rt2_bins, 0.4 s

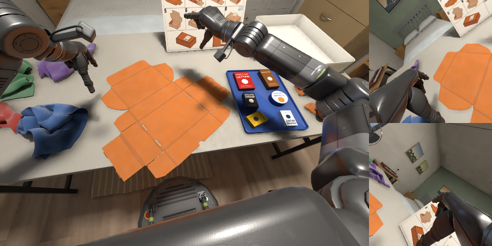R 673 -188 961, 68 30 -67, 51 47 72, 72, tips 15 -12 123, 15 106 124, 6 44 75, -10 40 66, -21 39 60. L 542 187 924, 0 0 -100, -100 0 0, 72, tips 15 12 123, 15 -106 124, 6 -44 74, -10 -40 67, -21 -39 59. Base. Camera 145 -17 1245, 45 -14 -88, -22 -97 4

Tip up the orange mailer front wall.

0 132 128 99 125 205 86 65 128 128 128 128 128 128 128 128 128 128 128 128 128 128 128 128 128 128 128 128 128 65 128 128 128 128 128 128 128 128 128 128 128 128 128 128 128 128 128 128
